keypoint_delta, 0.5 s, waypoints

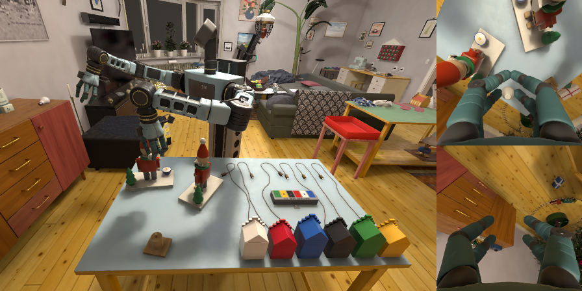R -655 305 959, -39 88 -25, 72 12 -69, 46, tips 19 -31 131, 19 31 131, -19 31 131, -19 -32 131. L -209 388 607, 5 100 6, 67 1 -74, 0, tips 18 9 131, 19 -5 131, -19 -20 131, -19 16 131. Base. Camera 607, 2 49 87, 100 -5 0

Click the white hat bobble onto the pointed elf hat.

R500500500496499503503500497i500500500m500500500r500500500 L451433591495501504502499509t500498499i500504498m500504498r500495499
